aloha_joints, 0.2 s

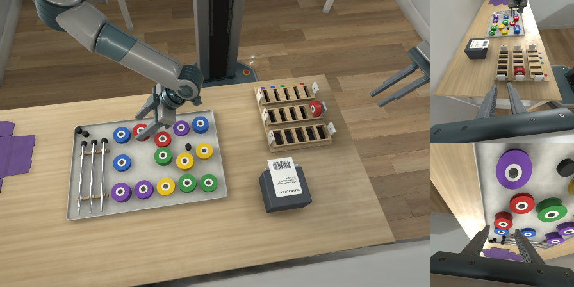R joints 100 40 -120 106 -105 104 -22, 575 -410 57, -4 -67 -74, 100 -6 0, 69. L joints 93 57 -92 79 -51 71 -68, 682 314 166, 9 -66 -74, -99 -12 -1, 28. Torso joints 654. Base. Camera 1021 -265 786, -42 10 -90, 20 98 2
[1.617, 0.995, -1.611, 1.382, -0.885, 1.235, -1.180, 0.22, 1.745, 0.705, -2.100, 1.843, -1.832, 1.815, -0.384, 0.54, 0.654, 0.000, 0.000, 0.000]

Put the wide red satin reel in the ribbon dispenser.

[1.617, 0.995, -1.611, 1.382, -0.885, 1.235, -1.180, 0.22, 1.742, 0.704, -2.102, 1.843, -1.835, 1.812, -0.382, 0.54, 0.654, 0.000, 0.000, 0.000]
